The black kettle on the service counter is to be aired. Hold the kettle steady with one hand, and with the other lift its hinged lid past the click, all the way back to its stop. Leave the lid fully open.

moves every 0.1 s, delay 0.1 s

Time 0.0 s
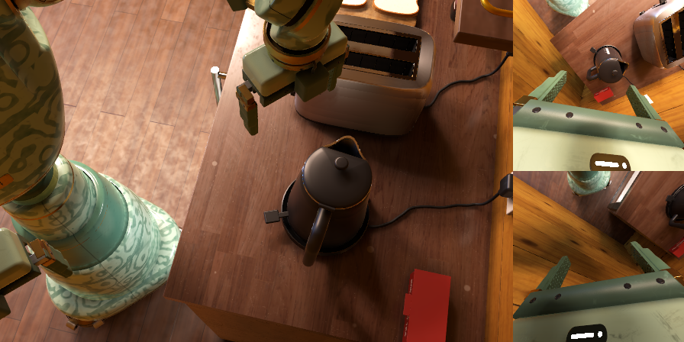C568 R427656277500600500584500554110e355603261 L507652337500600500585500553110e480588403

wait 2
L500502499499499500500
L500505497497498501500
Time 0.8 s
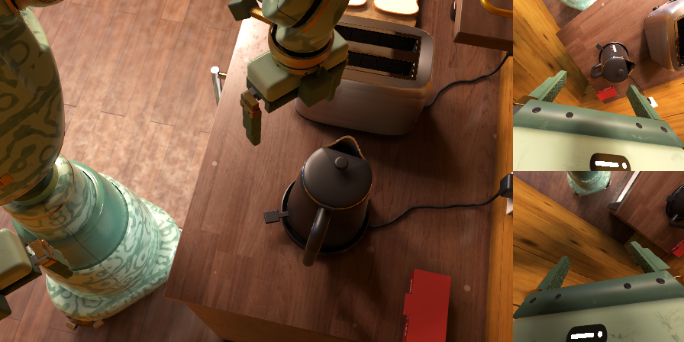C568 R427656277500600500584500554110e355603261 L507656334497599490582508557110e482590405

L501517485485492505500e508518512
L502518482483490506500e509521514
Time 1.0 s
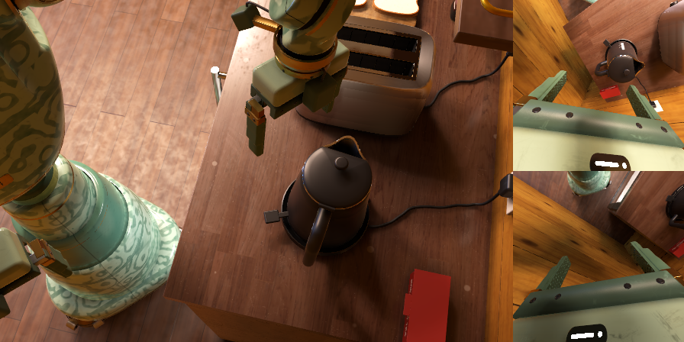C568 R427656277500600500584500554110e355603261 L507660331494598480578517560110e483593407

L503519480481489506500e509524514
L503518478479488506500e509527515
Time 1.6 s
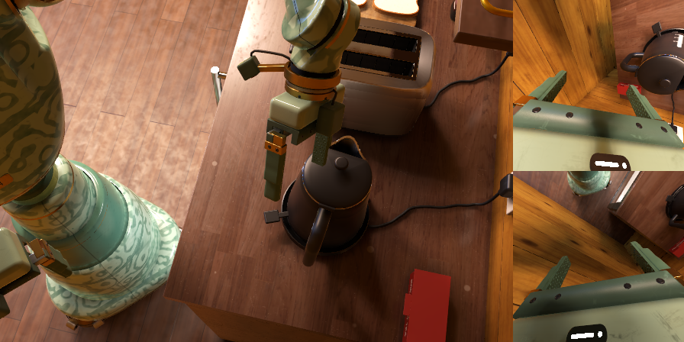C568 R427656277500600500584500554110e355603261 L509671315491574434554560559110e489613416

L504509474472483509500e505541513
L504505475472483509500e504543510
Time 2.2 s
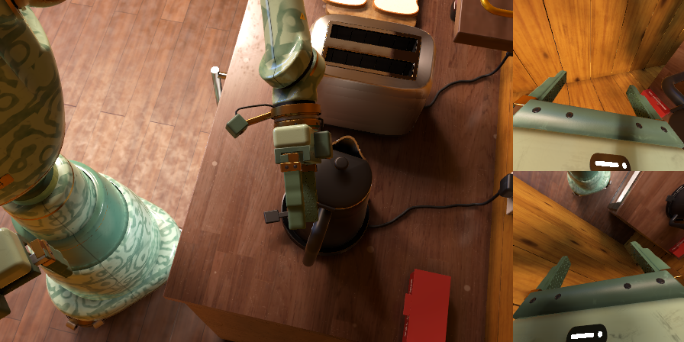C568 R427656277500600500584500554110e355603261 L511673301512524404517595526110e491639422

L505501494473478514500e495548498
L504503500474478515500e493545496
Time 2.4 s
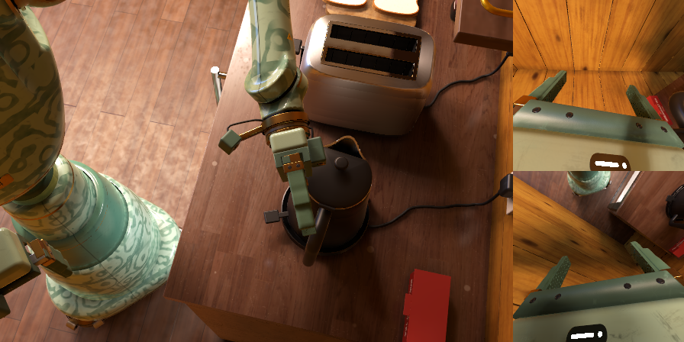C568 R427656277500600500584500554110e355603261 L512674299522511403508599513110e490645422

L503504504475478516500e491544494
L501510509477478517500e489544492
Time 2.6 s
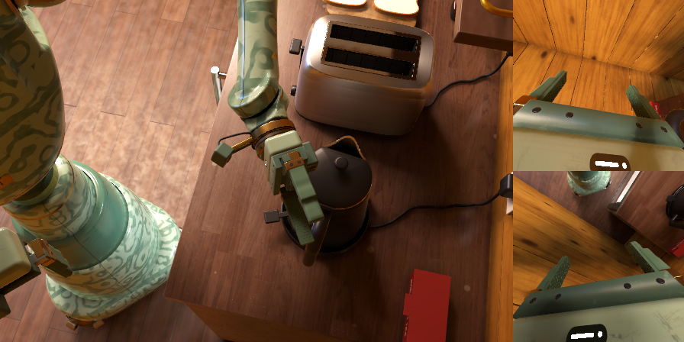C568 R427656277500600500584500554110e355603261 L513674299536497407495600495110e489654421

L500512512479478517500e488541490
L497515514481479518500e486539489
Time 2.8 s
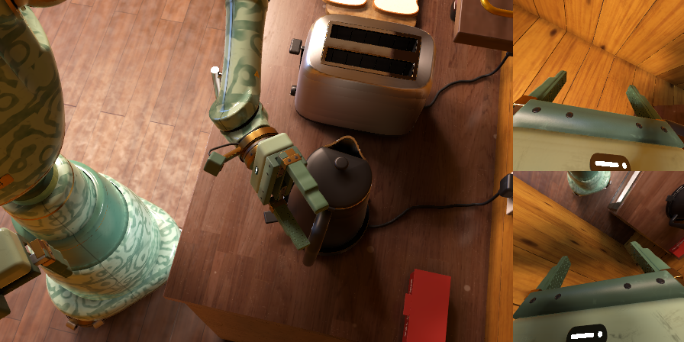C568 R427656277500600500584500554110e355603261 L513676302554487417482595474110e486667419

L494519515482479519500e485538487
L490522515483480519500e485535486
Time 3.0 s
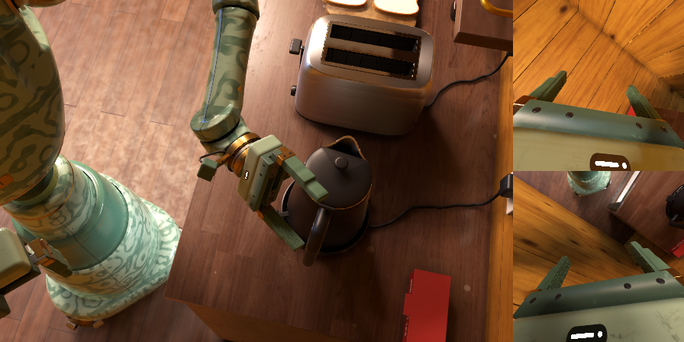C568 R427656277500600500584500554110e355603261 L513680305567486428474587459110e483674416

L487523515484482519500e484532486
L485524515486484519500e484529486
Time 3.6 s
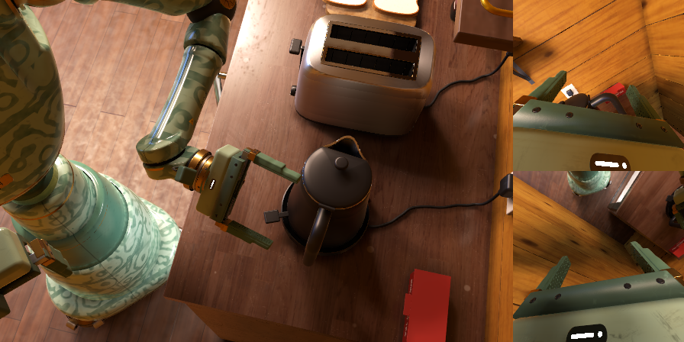C568 R427656277500600500584500554110e355603261 L504694313589500454463561430110e475688409

L482518507494491513500e489514490
L484515506495493511500e490512491
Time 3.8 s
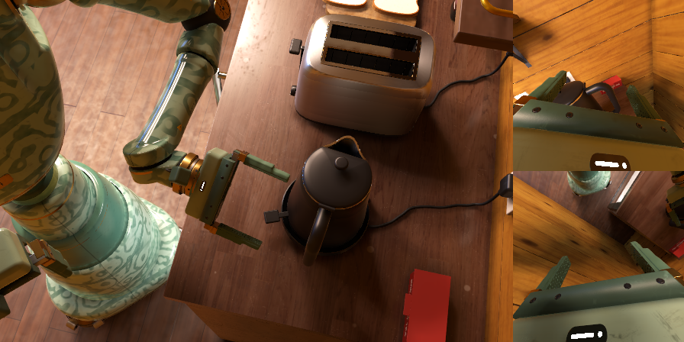C568 R427656277500600500584500554110e355603261 L499699314591509460462551423110e471693406

L487512504496495509500e492509493
L490509503497496507500e495506495
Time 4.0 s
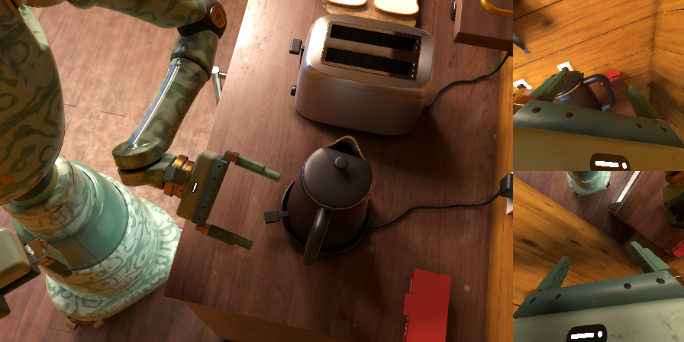C568 R427656277500600500584500554110e355603261 L497702315592514463461546420110e470695405

L494505502498497504500
hold
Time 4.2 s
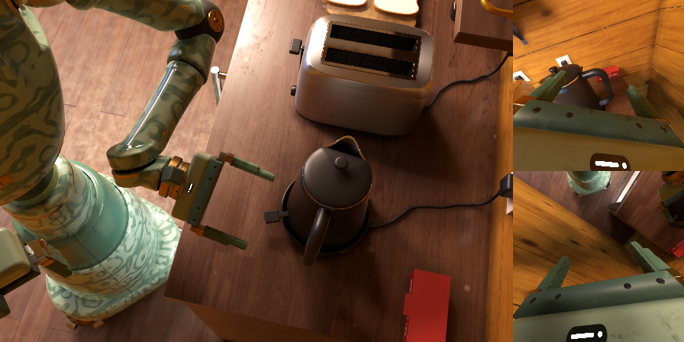C568 R427656277500600500584500554110e355603261 L495703316592517465461543418110e469696404

L499501500
hold
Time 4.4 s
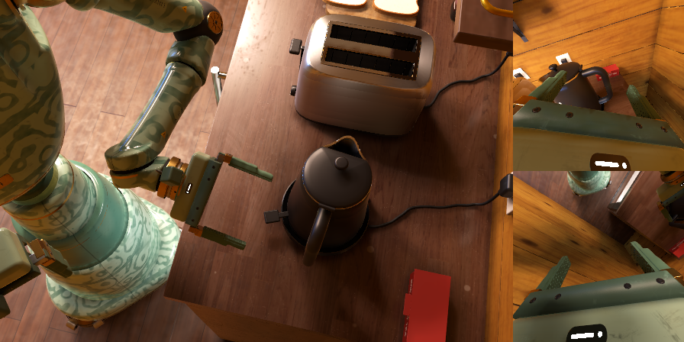C568 R427656277500600500584500554110e355603261 L495703316592517466462543418110e469696404

hold
L500502500500500500460
L503513498500500500460
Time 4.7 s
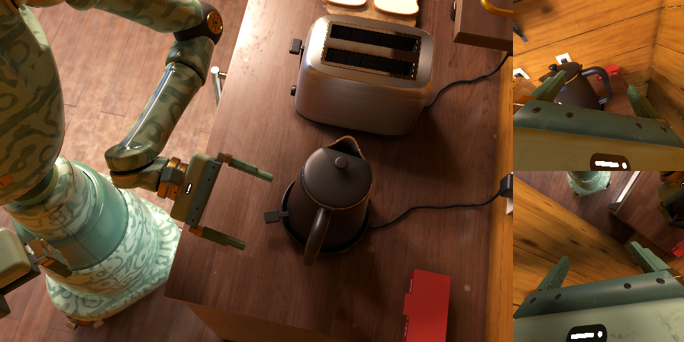C568 R427656277500600500584500554110e355603261 L495703316592517466462543418110e468696404

L506526495500500500460
L512536492500500500487
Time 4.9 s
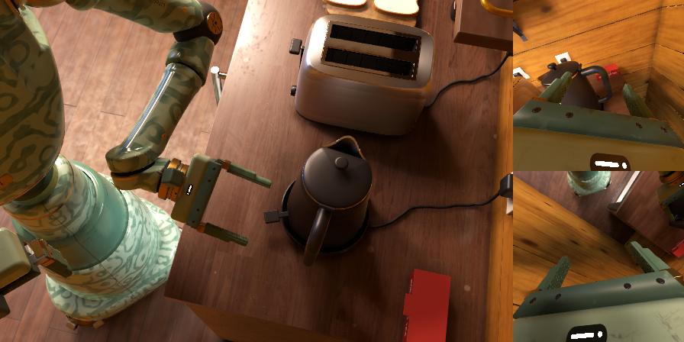C568 R426656277500600500584500554110e355603261 L496707315592517466462543418068e468697403

L517540490
L524538488
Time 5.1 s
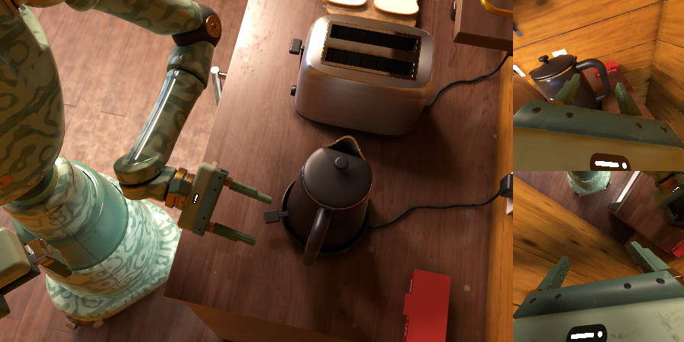C568 R427656277500600500584500554110e355603261 L498713313592517466462543418064e468697402

L529531488500500501500
L532521488
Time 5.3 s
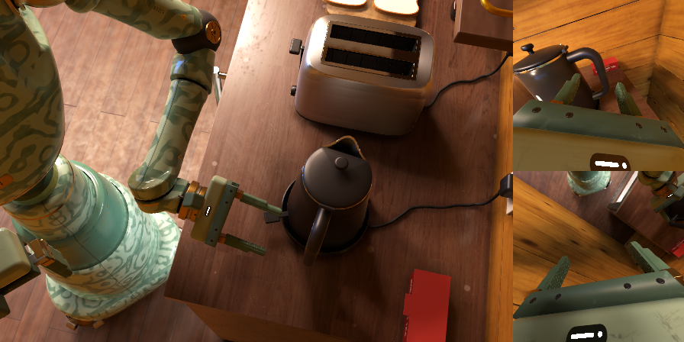C568 R427656277500600500584500554110e355603261 L503721310593517466462543418064e468698399

L532514488e510494486
L530509489e510493487
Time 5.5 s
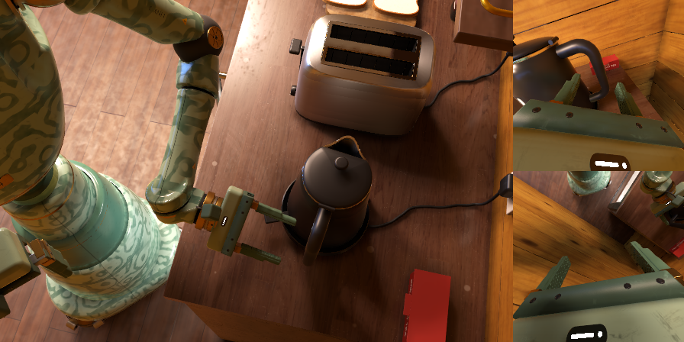C568 R427656277500600500584500554110e355603261 L511727307593517466462543418064e470697395

L527506491
L523504493
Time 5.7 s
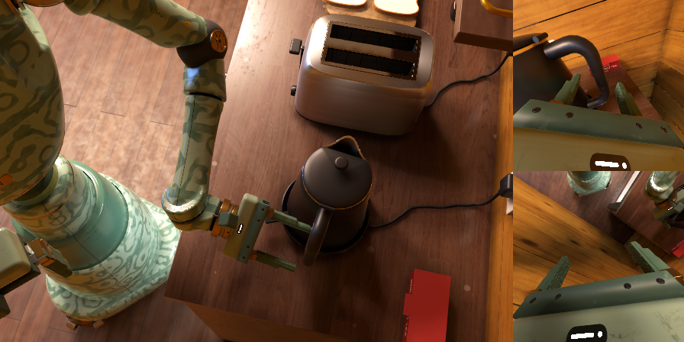C568 R427656277500600500584500554110e355603261 L516728305593517466462543418064e471696393

L518503494
L510501496
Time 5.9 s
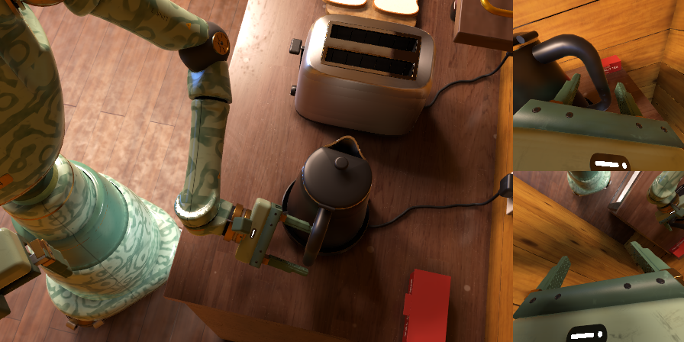C568 R427656277500600500584500554110e355603261 L521730303592517466462543418064e472696391

hold
hold
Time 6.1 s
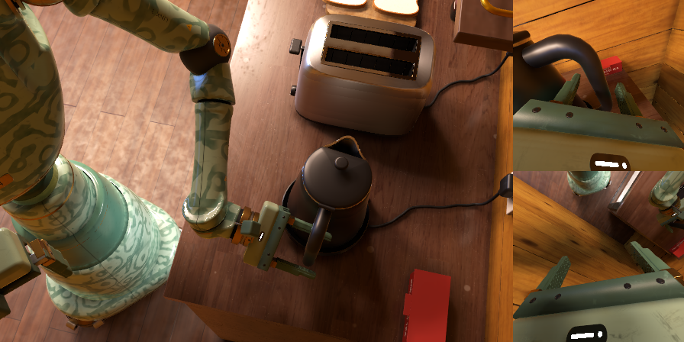C568 R427656277500600500584500554110e355603261 L523730302592517466462543418064e473695390

L499499501500500500460
L500499501500500500460
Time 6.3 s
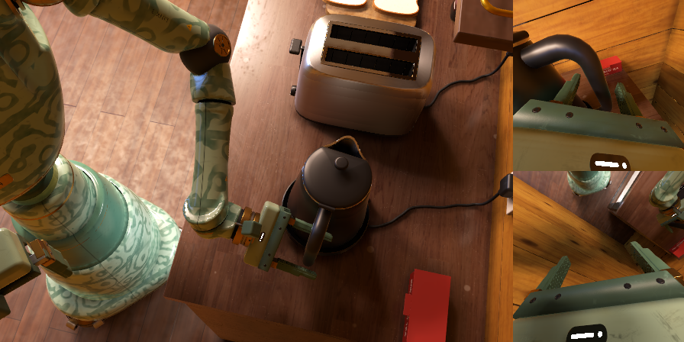C568 R427656277500600500584500554110e355603261 L523730302592517466462543418064e473695390

L500499500500500500460
L500498500500500500462
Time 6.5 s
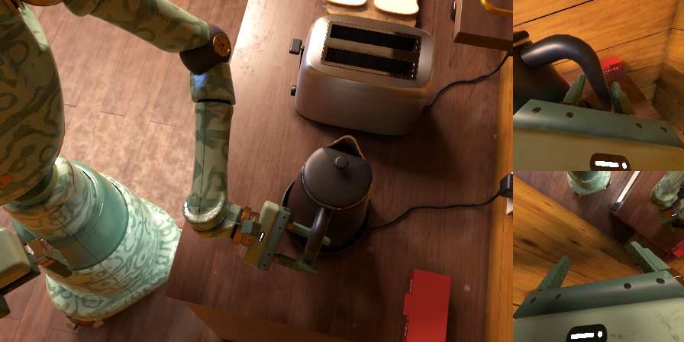C568 R427656277500600500584500554110e355603261 L523730302592518466462543418038e473695390

L500498500
hold
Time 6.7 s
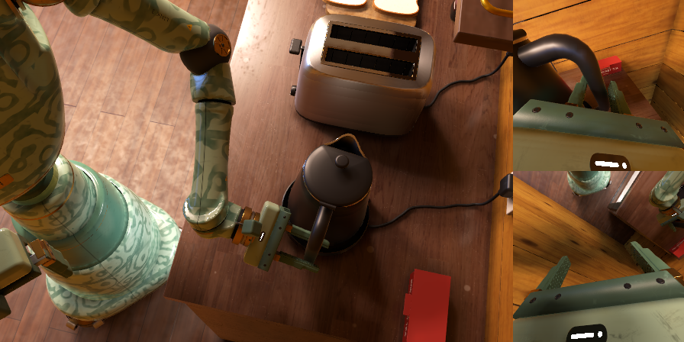C568 R427656277500600500584500554110e355603261 L523730302592518466461541417037e472695390

hold
hold
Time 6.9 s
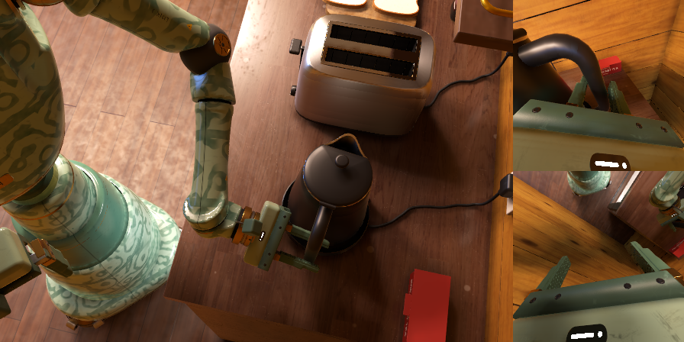C568 R427656277500600500584500554110e355603261 L523730302592518465461540417037e472695390

hold
L499497500
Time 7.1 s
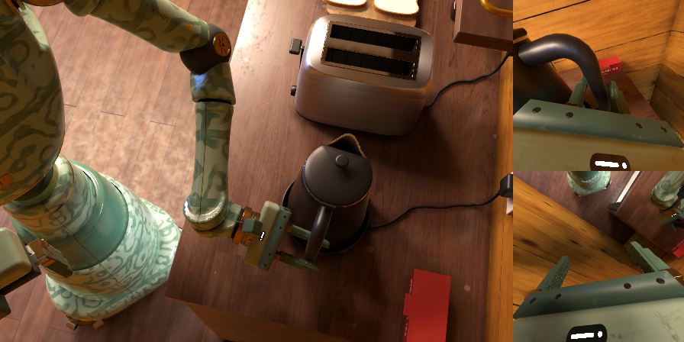C568 R427656277500600500584500554110e355603261 L523730302592518465461540417037e473695390

hold
hold
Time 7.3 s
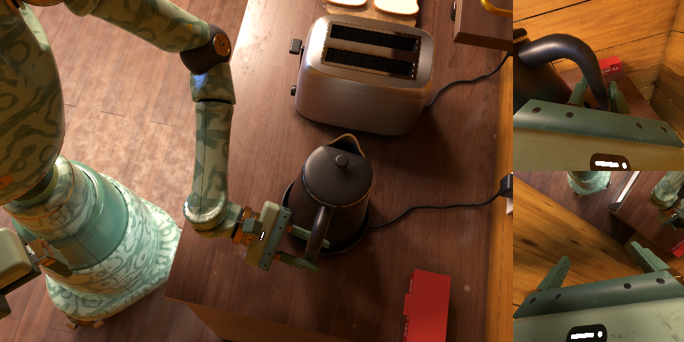C568 R427656277500600500584500554110e355603261 L523730302592518465461540417037e473695390

hold
R503493506503504500493 L501493502
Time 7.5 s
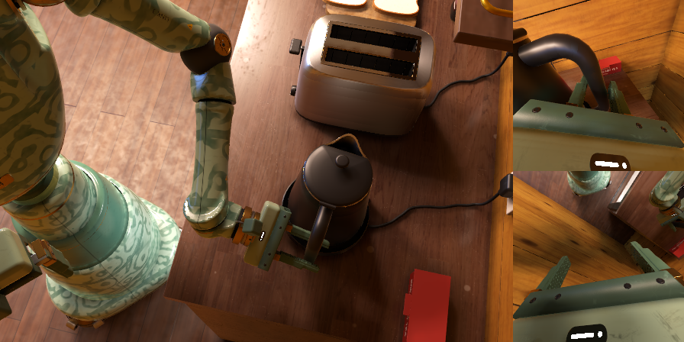C568 R427656277500600500584500554110e355603261 L523730302592518465461540417037e473695390

R508486512506508500487 L501488504502500499500
R512482517508511499500 L499481504
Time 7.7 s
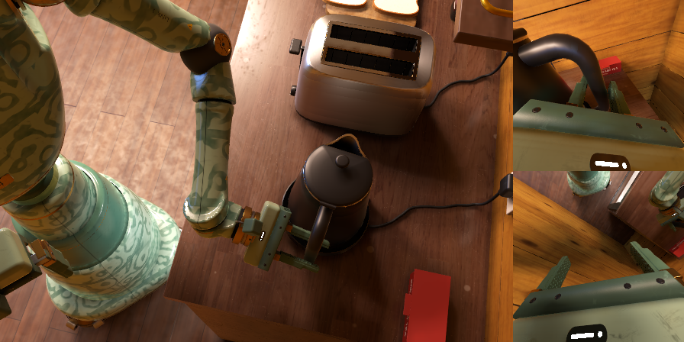C568 R428654278500600503586499551097e357602262 L524729302592518465461539417037e473695391

R514482521510513499493 L494478501
R516485523511515500500 L484476497
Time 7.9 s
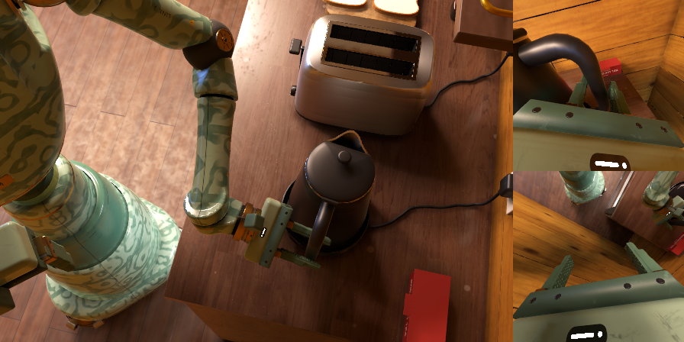C568 R430651281501600507589496545097e358602263 L524727303592519465460538416037e474694392

R517490523511516500493 L473481494
R517495523512516499500 L464489492e492509494
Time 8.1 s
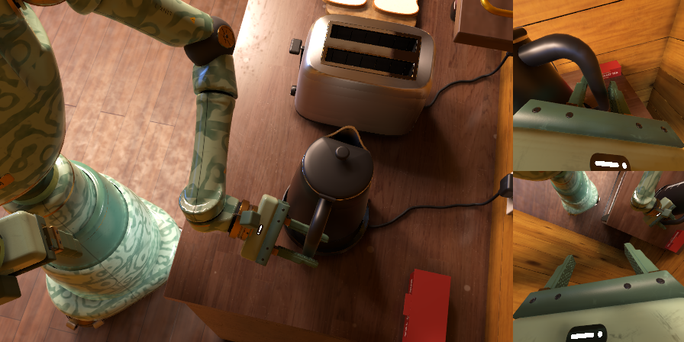C568 R435647287502599517594493532083e363603266 L520722303592518465461539417037e473695393

R518499524512516499494 L459495491e487512491
R518504523512516499500 L457497491503501498500e483515490
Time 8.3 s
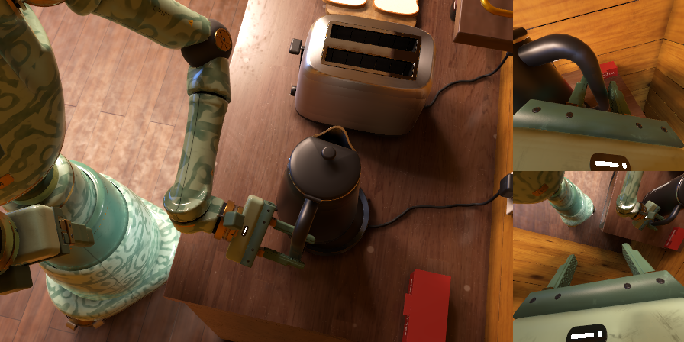C568 R439647291505597525597490520077e366606267 L512721301592518465461539417037e471697391

R518508524512516499493 L456497491e480516489
R517513523512516499500 L457498491e478516488
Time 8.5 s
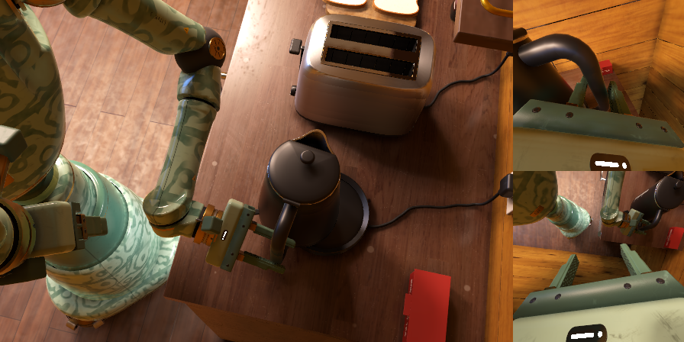C568 R442647295507595531599489511077e367608267 L506720300592518465461538416037e469699390

R517516523512516499493 L458497490e476515488
R517520521512516499500 L460498491e476514488
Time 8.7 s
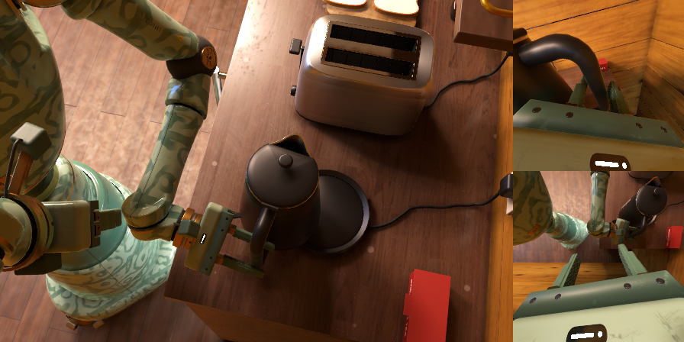C568 R447651301512591539599489495063e370615266 L495720298592518465461538416037e462703387

R517523521512516499500 L461498492504501498500
R516526521512516499500 L464498493
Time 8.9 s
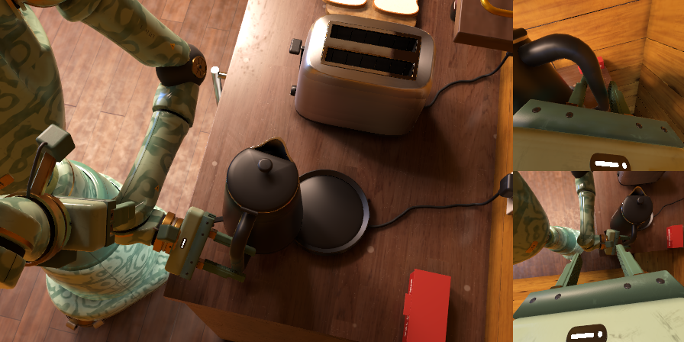C568 R451655305518587545598490482063e371621265 L487720296592518465461538416037e457706385

R515527519511516499500 L467498494
R514529518511516499500 L469498494
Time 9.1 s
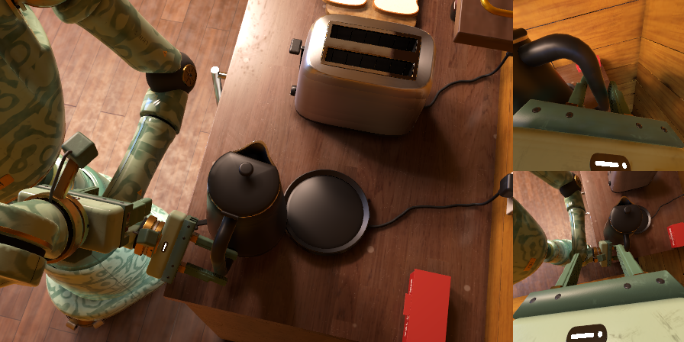C568 R454659309522584549596491473063e372625265 L482720295592518465461538416037e455707384

R512530516510515499500 L472497494
R510528514509513499500 L475497495
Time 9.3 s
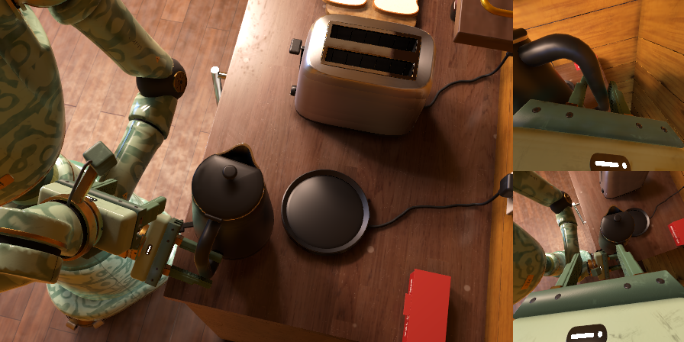C568 R457665312528580553592493461063e372632264 L475720294592518465461538416037e450709383

R509527512509512499500 L477498496
R507526510508510499500 L479498497
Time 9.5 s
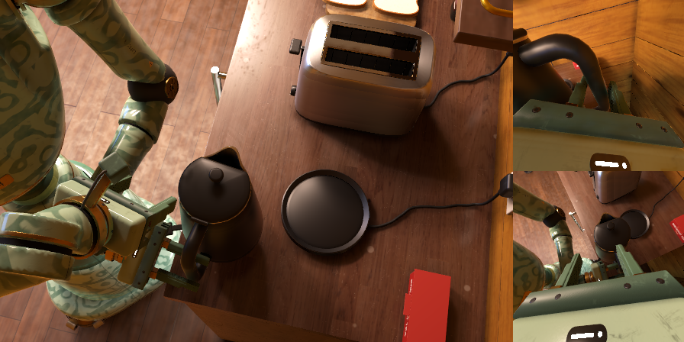C568 R460673316535575556587497450063e372641264 L469720293592518465461538416037e444711381

R506525509506508499500 L482497497
R505524508503505499500 L485498497
